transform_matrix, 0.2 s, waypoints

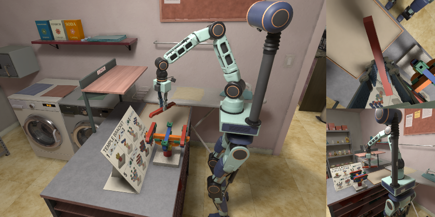R 461 125 238, 1 -1 -100, -86 51 -1, 19. Base. Camera 182 1160 844, 22 -84 -50, -97 -24 -3
matrix: -0.510 -0.860 0.006 0.461 -0.860 0.510 -0.005 0.125 0.001 -0.008 -1.000 0.238; gripper: 0.019
base: 0.000 0.000 0.000

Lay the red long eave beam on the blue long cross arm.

matrix: -0.370 -0.929 0.007 0.441 -0.929 0.370 0.000 0.177 -0.002 -0.006 -1.000 0.250; gripper: 0.010
